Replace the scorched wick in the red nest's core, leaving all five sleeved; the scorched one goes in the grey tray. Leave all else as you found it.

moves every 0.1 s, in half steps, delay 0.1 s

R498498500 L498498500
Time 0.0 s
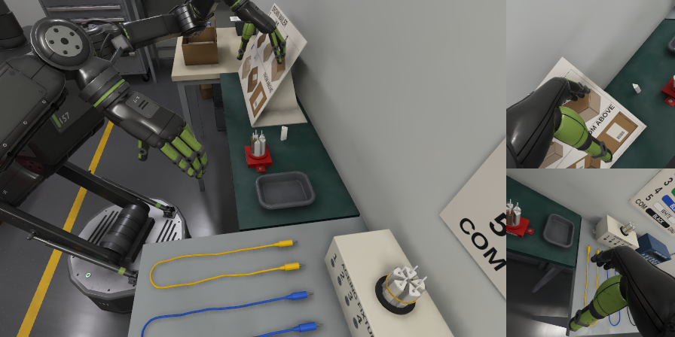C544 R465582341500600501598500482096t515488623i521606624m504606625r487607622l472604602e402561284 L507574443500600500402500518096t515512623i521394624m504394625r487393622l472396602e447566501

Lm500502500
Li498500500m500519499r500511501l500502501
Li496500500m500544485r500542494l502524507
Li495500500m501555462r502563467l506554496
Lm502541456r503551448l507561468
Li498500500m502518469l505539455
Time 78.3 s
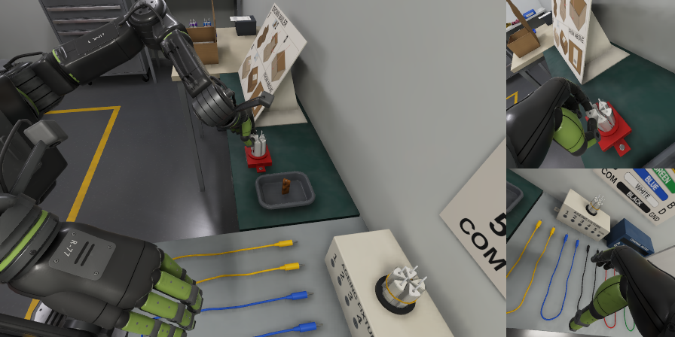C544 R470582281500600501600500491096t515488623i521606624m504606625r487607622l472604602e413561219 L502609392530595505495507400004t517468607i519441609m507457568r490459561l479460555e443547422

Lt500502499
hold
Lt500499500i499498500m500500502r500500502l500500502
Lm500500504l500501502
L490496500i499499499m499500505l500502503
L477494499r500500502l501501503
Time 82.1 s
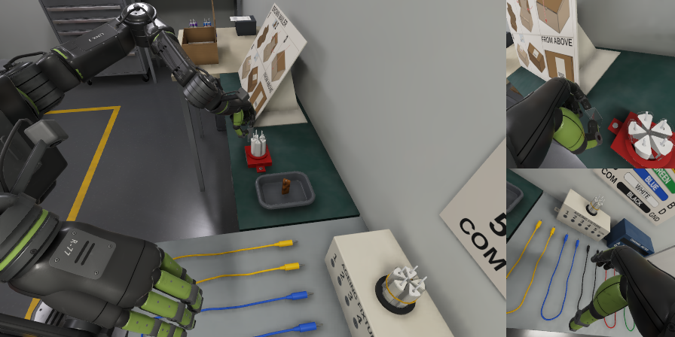C544 R470582282500600501600500491096t515488623i521606624m504606625r487607622l472604602e413561219 L499619413529595494457507410008t518470607i518437608m506457574r490460566l479461560e426555449

Li501505500
Lt500500499i500501500
Li500502498m500500499r500500499l500499499
Lm500500497r500500497l501499498
Lt500498499i500503499l501500497
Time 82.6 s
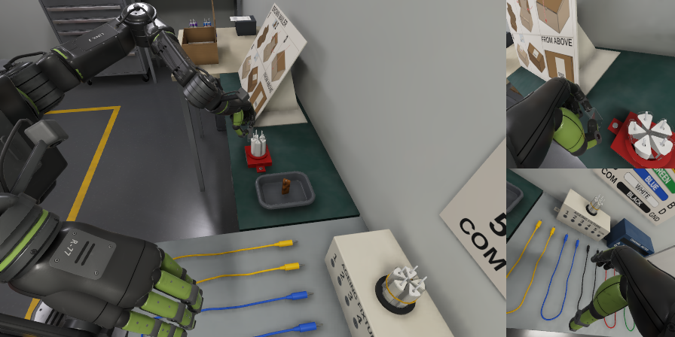C544 R470582282500600501600500491096t515488623i521606624m504606625r487607622l472604602e413561219 L499619413529595494457507410006t517469606i518440608m506457573r490460565l478461559e426555449

Lm500500497r500500497l500500497
Lm500500497r500499498
Lr500499498l500499498
hold
L498496500
L498488500
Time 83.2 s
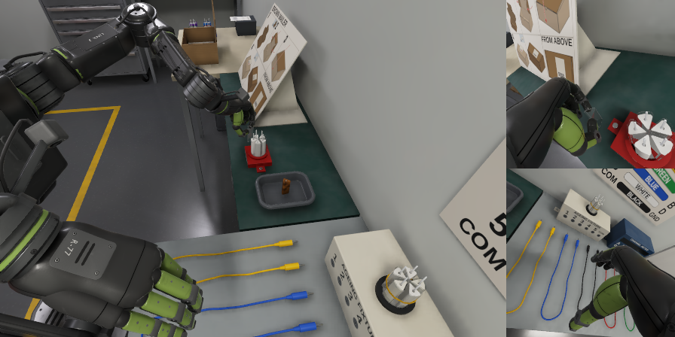C544 R470582282500600501600500491096t515488623i521606624m504606625r487607622l472604602e413561219 L499619413529595494457507410005t517468606i518440608m506457569r490459561l478460555e426555449

L498474498
L498450498
L500430498e490472500
L500426492e493468495
L501432485e500472490
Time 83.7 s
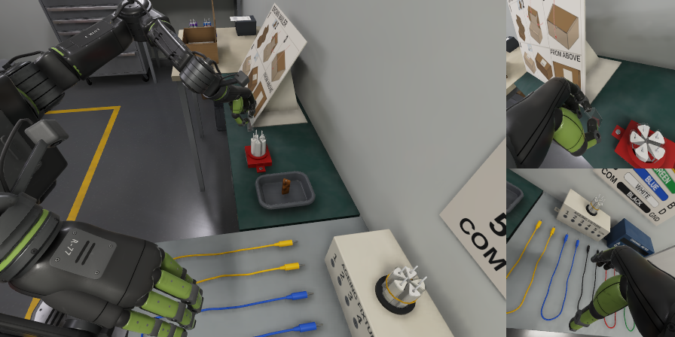C544 R470582282500600501600500491096t515488623i521606624m504606625r487607622l472604602e413561219 L499607413529595494457507410005t517468606i518440608m506457569r490459561l479460555e424552449

L501436484e501474487
L502440479500498500500
L504462460500488500500
L506482440500476498500
L506494431500470498500
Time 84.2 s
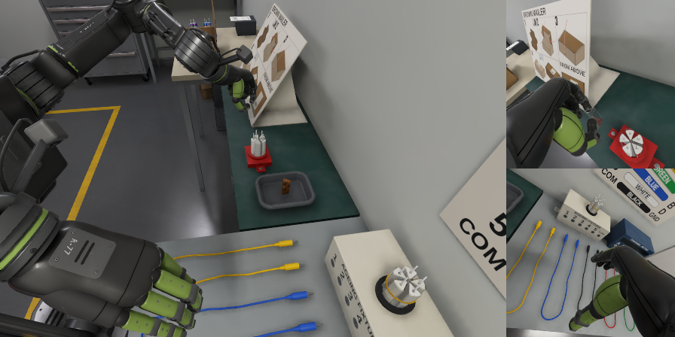C544 R470582282500600501600500491096t515488623i521606624m504606625r487607622l472604602e413561219 L500593405530595495463507407005t517468606i518440608m506457569r490459561l479460555e426544444

L506496433500472498500e549482424
L504504450500480500500
L502510471500488500500
L500508490500494500500
hold
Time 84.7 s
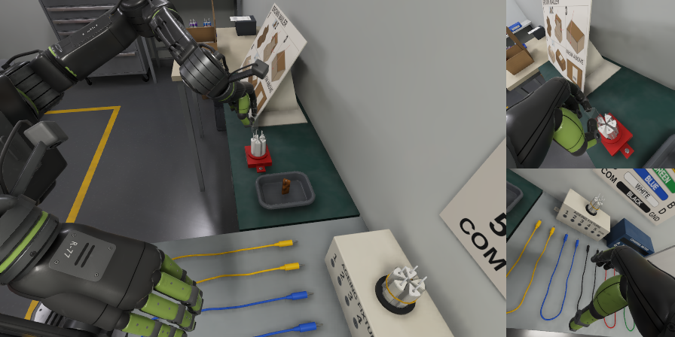C544 R470582281500600501600500491096t515488623i521606624m504606625r487607622l472604602e413561219 L502594392531595501482507402005t517468606i518440608m506457569r490459561l479460555e438541428

hold
hold
L492506500500500490500
L487516499502500479500
L485520499503500477500
L487518499502500479500
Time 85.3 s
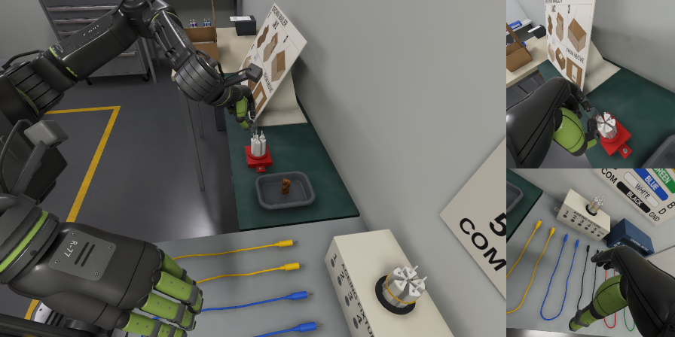C544 R470582281500600501600500491096t515488623i521606624m504606625r487607622l472604602e413561219 L501596392538593502483509402005t517468606i518440608m506457569r490459561l479460555e438542428

L491514498501500487500
L496510499
L498504500
hold
hold
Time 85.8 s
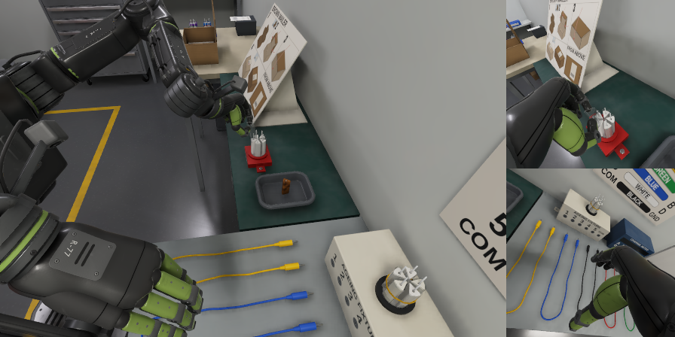C544 R470582281500600501600500491096t515488623i521606624m504606625r487607622l472604602e413561219 L500600392547588503484512402005t517468606i518440608m506457569r490459561l479460555e438544429

L498500502
L498504502
L498506502500498500500
L498506502t501499500i501503498
L500502502
L504500501
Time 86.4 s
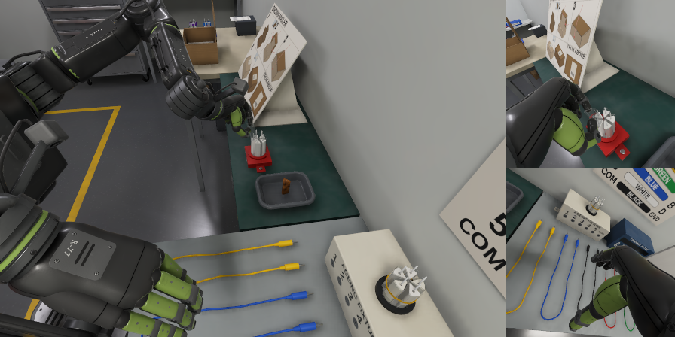C544 R470582281500600501600500491096t515488623i521606624m504606625r487607622l472604602e413561219 L500601392547588504485512402005t518468606i518440608m506457569r490459561l479460555e439545429

L506500501498500509500
L506500501497500517500e502494491
L506498501498500519500
L504498501498500519500
L502502502497500513500
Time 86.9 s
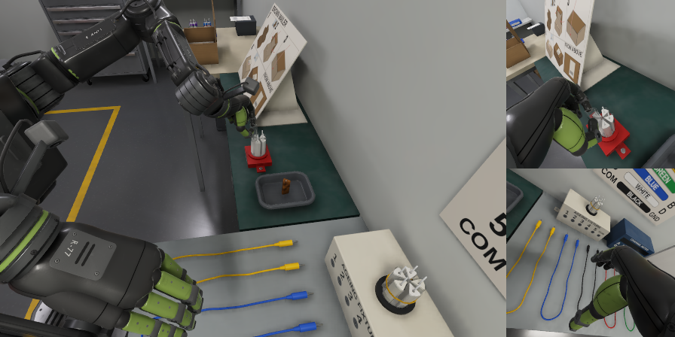C544 R470582281500600501600500491096t515488623i521606624m504606625r487607622l472604602e413561219 L502602392538593502484509402005t519468607i519441608m506457569r490459561l479460555e439545428

L500502502497500507500
hold
L498498500
hold
hold
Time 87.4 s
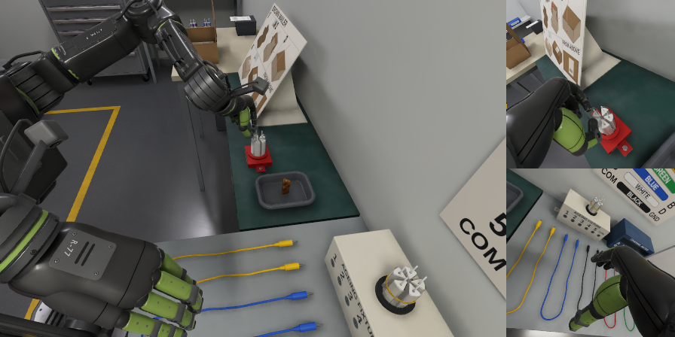C544 R470582281500600501600500491096t515488623i521606624m504606625r487607622l472604602e413561219 L502603393531595501483506402005t519468607i519441608m506457569r490459561l479460555e440545427

hold
L498514500500498500500
L498528500500496500500
L498530500
L498522500
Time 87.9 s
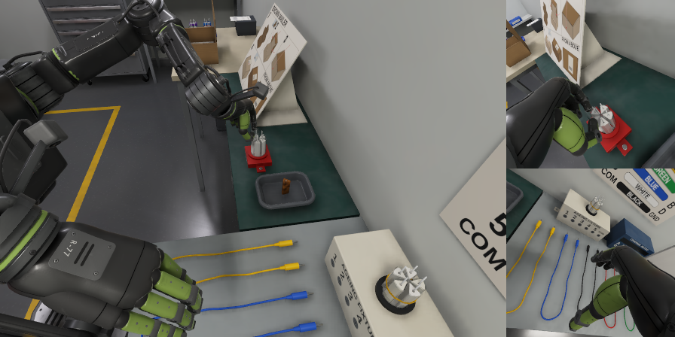C544 R470582281500600501600500491096t515488623i521606624m504606625r487607622l472604602e413561219 L502606392531595501484506401005t519468607i519441608m506457569r490459561l479460555e441547427

L496510501
hold
L498498500
Lt499499499i500502499
Li500501500
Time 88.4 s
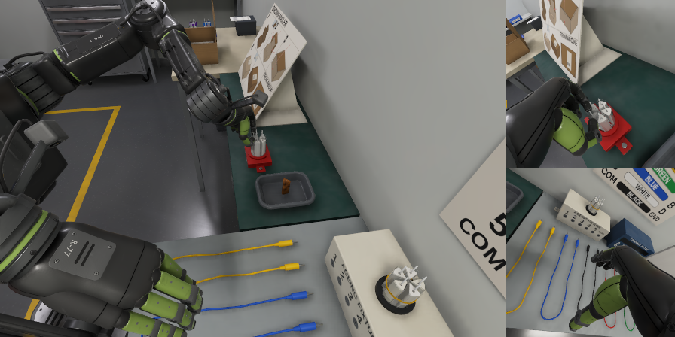C544 R470582281500600501600500491096t515488623i521606624m504606625r487607622l472604602e413561219 L502609392531595501485507401005t519468607i519441608m506457569r490459561l479460555e441548427

Lt500501500i500499500
Lt500502500i500499500
L496498501
L484496499
L473494498
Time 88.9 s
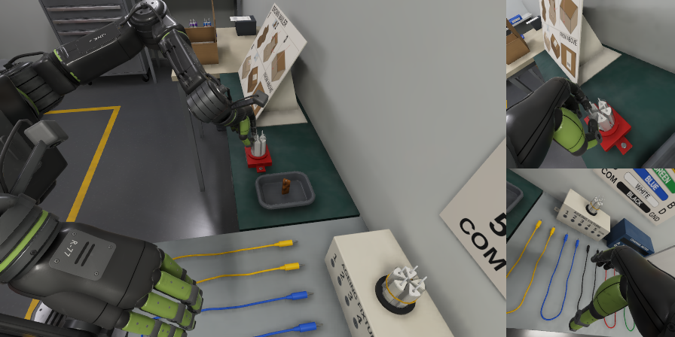C544 R470582281500600501600500491096t515488623i521606624m504606625r487607622l472604602e413561219 L502609392531595501485507401007t518470607i518439608m506457569r490459561l479460555e441548427

L479494498
hold
L498498500t500499500i500499500m500500501r500500501l500500501
Lm500500503r500500502l500501502
L498498500500498500500t500497500i500501500m500500506r500500505l500501505e501494494
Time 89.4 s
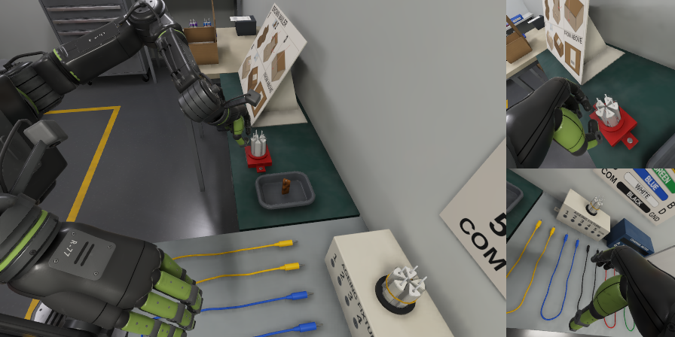C544 R470582281500600501600500491096t515488623i521606624m504606625r487607622l472604602e413561219 L498609392531595501485506401007t518470607i518439608m506457569r490459561l478460555e440548428

L498502500500486502500t499497499i500503499m500500503r500500503l501501503
L498506498500476502500t499495500i500503500m500499503r500500503l501500502
L495510497501472504500t500498499i500502499m500499500r500500501
L498510498501470504500t500497500i500503500m500500501
L498508498501470504500t500498500
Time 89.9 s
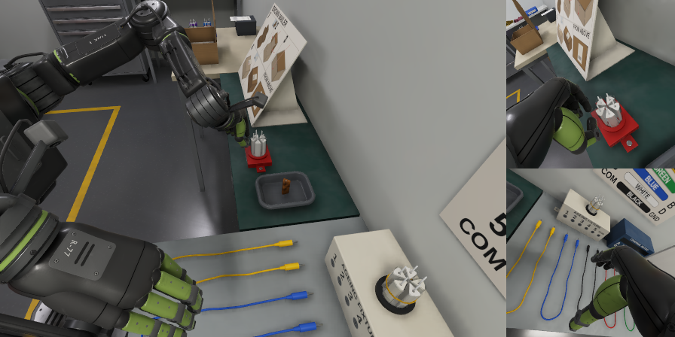C544 R470582281500600501600500491096t515488623i521606624m504606625r487607622l472604602e413561219 L498610392529596506500507400002t517465606i518441608m506456574r490460566l479461559e443549423

L498508498501474504500t500497500m500500501e513498467
L500504500501484504500t500500499m500500499r500500499e507488474
L505498503t500499500m500499500r500501500
L505498503t500500499i500502499m500500499r500500499
L505500503t500499500i500501500m500500501r500500501
